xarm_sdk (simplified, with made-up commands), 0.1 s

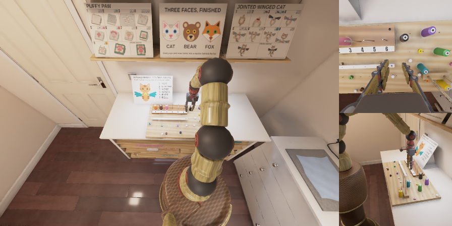R 513 -332 1017, 0 1 -100, -51 -86 -1, 41. Base. Camera 42 150 1810, 52 -30 -80, -50 -87 0
arm.set_servo_cartesian([512.5, -331.6, 1016.5, -179.4, 0.4, -30.8])
arm.set_gripper_position(264)
base.move(0.0, 0.0, 0.0)

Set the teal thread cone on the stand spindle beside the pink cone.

arm.set_servo_cartesian([468.5, -364.7, 1010.7, -179.9, 0.5, -30.8])
base.move(0.1, -0.1, 0.0)
